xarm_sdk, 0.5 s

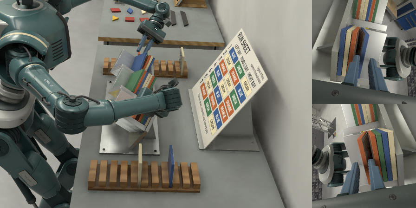R 419 -202 180, -40 71 -58, 82 0 -57, 18. L 428 216 179, -40 -71 -58, -83 1 55, 18. Base. Camera 376 -1442 982, 6 84 -54, 100 -3 7
right.set_servo_cartesian([418.9, -201.7, 179.8, -135.9, -35.6, 60.5])
right.set_gripper_position(141)
left.set_servo_cartesian([428.3, 215.5, 179.2, 136.5, -36.5, -61.5])
left.set_gripper_position(141)
base.move(0.0, 0.0, 0.0)

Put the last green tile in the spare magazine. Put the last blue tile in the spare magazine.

right.set_servo_cartesian([451.6, -253.8, 188.2, -147.6, -31.0, 71.6])
right.set_gripper_position(140)
left.set_servo_cartesian([446.0, 271.5, 190.2, 173.8, -44.2, -113.5])
